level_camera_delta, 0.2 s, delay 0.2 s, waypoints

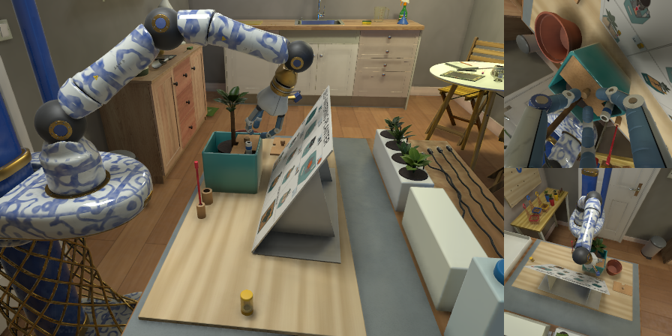R 9 397 954, -40 87 29, 6 34 -94, 26, tips 0 -21 146, 19 11 147, -18 10 146. Base. Camera 583, -1 48 88, 100 2 0

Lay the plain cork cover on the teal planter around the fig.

R547475496490501485501t500501500i499500500m499500500 B500500500
